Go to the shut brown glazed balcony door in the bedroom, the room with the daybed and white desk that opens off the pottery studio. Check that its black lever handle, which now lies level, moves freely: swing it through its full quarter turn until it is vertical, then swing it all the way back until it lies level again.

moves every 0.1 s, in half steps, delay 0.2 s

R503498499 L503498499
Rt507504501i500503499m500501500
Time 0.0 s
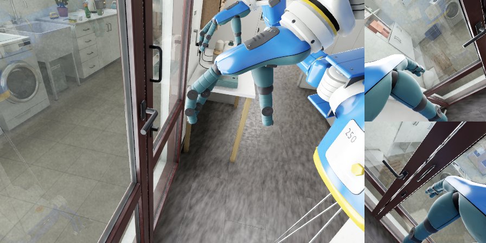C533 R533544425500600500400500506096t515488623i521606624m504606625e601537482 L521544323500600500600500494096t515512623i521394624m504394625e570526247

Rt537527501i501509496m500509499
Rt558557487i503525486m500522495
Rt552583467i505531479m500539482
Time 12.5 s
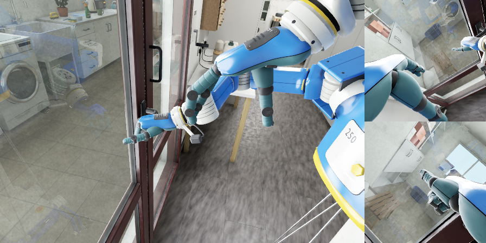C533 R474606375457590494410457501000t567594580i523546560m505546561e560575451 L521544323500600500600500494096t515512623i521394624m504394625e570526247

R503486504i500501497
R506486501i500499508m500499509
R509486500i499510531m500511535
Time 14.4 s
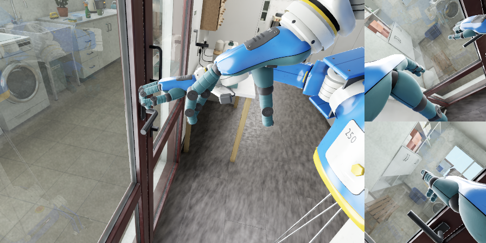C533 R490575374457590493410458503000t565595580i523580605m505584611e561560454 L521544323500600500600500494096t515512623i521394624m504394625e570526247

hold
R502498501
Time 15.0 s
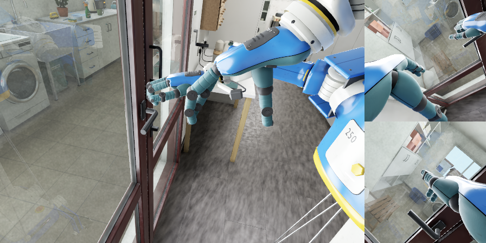C533 R493573373458590493409458503000t565595580i523580605m505584611e561557454 L521544323500600500600500494096t515512623i521394624m504394625e570526247

hold
hold
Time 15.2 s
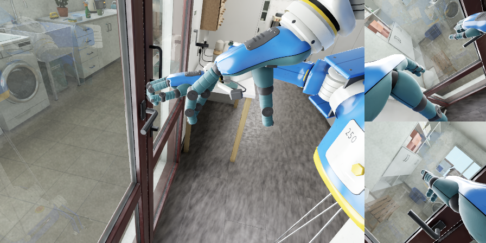C533 R493573373458590493409458503000t565595580i523580605m505584611e561557454 L521544323500600500600500494096t515512623i521394624m504394625e570526247

hold
hold
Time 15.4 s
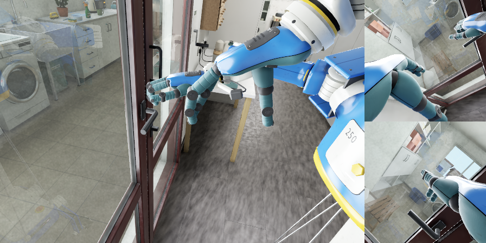C533 R493573373458590493409458503000t565595580i523580605m505584611e561557454 L521544323500600500600500494096t515512623i521394624m504394625e570526247

hold
hold
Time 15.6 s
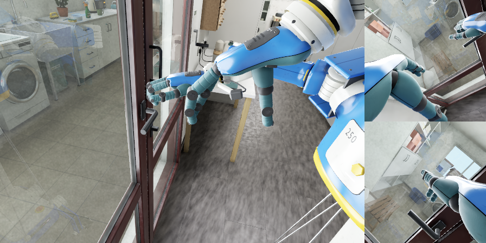C533 R493573373458590493409458503000t565595580i523580605m505584611e561557454 L521544323500600500600500494096t515512623i521394624m504394625e570526247

done
